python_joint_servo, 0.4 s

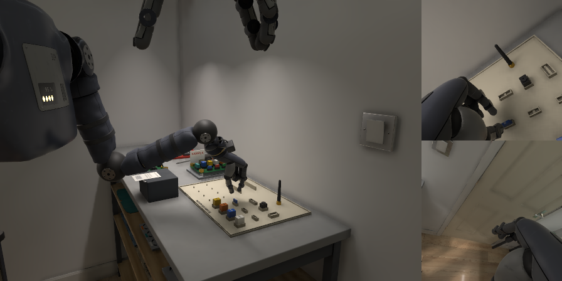R joints 118 73 -77 131 91 -95 58, 400 -270 454, 0 0 -100, 100 0 0, 96, tips 15 -12 123, 21 106 124, 4 106 125, -13 107 122, -28 104 102. L joints 9 13 -5 108 -7 -85 34, 524 292 63, 0 0 -100, -88 -48 0, 6, tips 15 -32 124, 16 -62 126, 6 -44 74, -10 -40 66, -22 -39 60. Torso joints 819. Base. Camera 390 -574 414, 6 97 -21, 100 -6 0
right.servo_j([2.064, 1.280, -1.344, 2.294, 1.592, -1.660, 1.010])
right.gripper.move(0.096)
right.move_thumb(0.015, -0.012, 0.123)
right.move_index(0.021, 0.106, 0.124)
right.move_middle(0.004, 0.106, 0.125)
right.move_ring(-0.013, 0.107, 0.122)
right.move_little(-0.028, 0.104, 0.102)
left.servo_j([0.155, 0.231, -0.088, 1.882, -0.115, -1.481, 0.598])
left.gripper.move(0.006)
left.move_thumb(0.015, -0.032, 0.124)
left.move_index(0.016, -0.062, 0.126)
left.move_middle(0.006, -0.044, 0.074)
left.move_ring(-0.010, -0.040, 0.066)
left.move_little(-0.022, -0.039, 0.060)
torso.move(0.819)
base.move(0.000, 0.000, 0.000)

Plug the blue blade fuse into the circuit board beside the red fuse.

left.servo_j([0.152, 0.227, -0.089, 1.874, -0.124, -1.472, 0.607])
left.move_little(-0.021, -0.039, 0.060)
